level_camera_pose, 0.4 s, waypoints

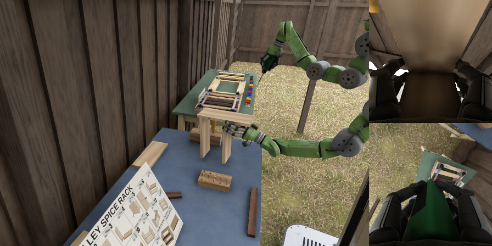R 536 356 1594, -22 94 25, -97 -20 -11, 18, tips 19 -16 145, 18 18 145, -18 18 145, -18 -18 145. L 244 528 1134, -84 -34 42, -47 7 -88, 92, tips 19 55 146, 18 -54 146, -18 -54 146, -18 54 146. Base. Camera 790, 1 43 90, 100 -3 0
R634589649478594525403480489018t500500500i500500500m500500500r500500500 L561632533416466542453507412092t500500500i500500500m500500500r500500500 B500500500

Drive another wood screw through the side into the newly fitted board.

R634588648478594526403480488003t499528485i500458472m500458473r501540476 L561638534418463543454501411077t500452490i500568477m500568477r500432477
